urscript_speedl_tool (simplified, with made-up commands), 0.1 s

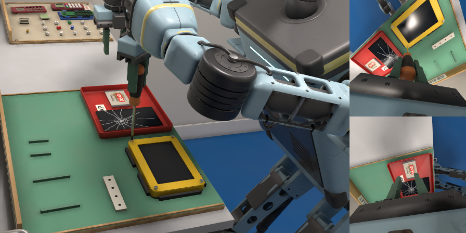R -100 545 1231, 2 100 2, 93 -2 36, 34. L -23 512 974, 2 100 0, -47 1 -88, 29. Base. Camera 708, 7 52 85, 99 -13 0

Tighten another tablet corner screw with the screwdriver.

right: speedl(in_tool([0.000, 0.000, 0.000, 0.00, 0.00, 0.00]), a=5)
right: rq_move(176)
left: speedl(in_tool([-0.002, -0.001, -0.004, 0.02, 0.00, -1.98]), a=5)
left: rq_move(255)
set_base([0.000, 0.000, 0.00])
